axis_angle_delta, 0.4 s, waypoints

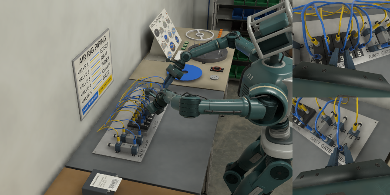R 596 -282 79, 47 45 -76, 69 -72 0, 19. L 614 44 81, 58 -28 -77, -43 -90 0, 19. Base. Camera 146 1530 1129, 26 -81 -52, -96 -29 -2

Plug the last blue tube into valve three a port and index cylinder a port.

right position: -1.7 -1.2 3.9; rotation: -0.84 0.54 -0.09 0.1
left position: -1.9 1.0 3.7; rotation: 0.25 0.94 -0.25 0.2
base: 0.0 0.0 0.0
